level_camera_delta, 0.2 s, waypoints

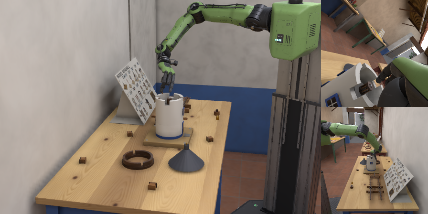R 23 613 1964, -21 90 -39, 39 -29 -87, 63, tips 15 -7 124, 15 100 125, 6 44 74, -10 40 66. Base. Camera 1643, 0 34 94, 100 0 0

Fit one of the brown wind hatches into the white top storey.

R495478495498496496481t500513500i500487500m500500501r500500500 B500500500
